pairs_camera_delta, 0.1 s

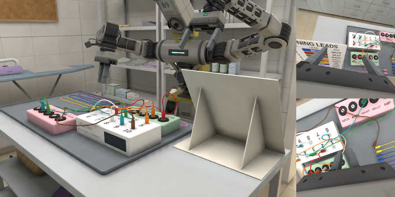R -194 -77 1067, -19 98 8, -63 -19 75, 21. L 157 -177 845, -46 87 -17, -64 -19 75, 110. Base. Camera 388, -2 -97 -26

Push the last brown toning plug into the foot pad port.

R: position x=-31 y=-11 z=+47 rotation rx=+4.3 ry=+9.5 rz=-4.0 | L: position x=+0 y=+0 z=+0 rotation rx=+0.0 ry=+0.0 rz=+0.0 | base forward=+0 left=+0 turn_left=+0.0
